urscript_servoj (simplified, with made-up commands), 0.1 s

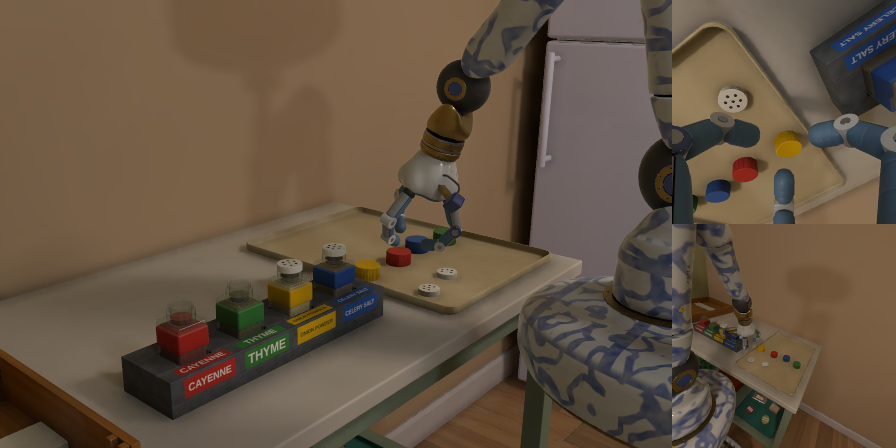R joints -4 6 9 137 -2 18 -14, 423 83 95, 30 8 -95, 83 47 30, 44, tips 0 -30 133, 26 15 133, -26 15 133. Torso joints 522. Base. Camera -204 930 444, 64 -71 -29, -74 -67 0
servoj([-0.0618, 0.1110, 0.1631, 2.3972, -0.0343, 0.3165, -0.2514])
rq_move(177)
set_thumb([0.000, -0.030, 0.133])
set_index([0.026, 0.015, 0.133])
set_middle([-0.026, 0.015, 0.133])
set_torso([0.522])
set_base([0.000, 0.000, 0.0000])

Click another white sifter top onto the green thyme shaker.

servoj([-0.0041, 0.1909, 0.0879, 2.3315, -0.0572, 0.4159, -0.2265])
rq_move(176)
set_thumb([0.000, -0.030, 0.132])
set_index([0.026, 0.015, 0.132])
set_base([0.000, 0.000, -0.0003])
